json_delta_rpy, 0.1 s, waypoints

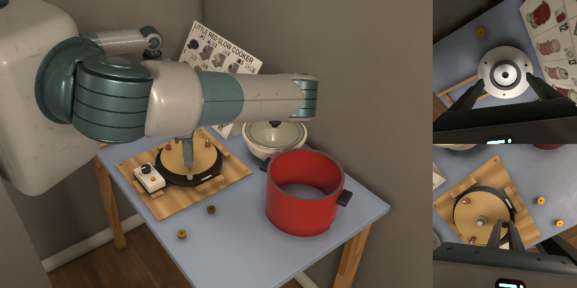R 472 -20 95, 0 0 -100, -86 -51 0, 18. L 684 298 67, 0 0 -100, 79 -61 0, 120. Base. Camera -251 -666 961, 62 46 -64, 58 -81 -2

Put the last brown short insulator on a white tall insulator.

{"right": {"position": {"x": 0.0, "y": 0.0, "z": -11.2}, "rotation": {"roll": -0.1, "pitch": -0.1, "yaw": 0.4}, "grip": 0.00}, "left": {"position": {"x": 0.0, "y": 0.1, "z": -0.1}}, "base": {"forward": 0.3, "left": 0.0, "turn_left": 0.0}}
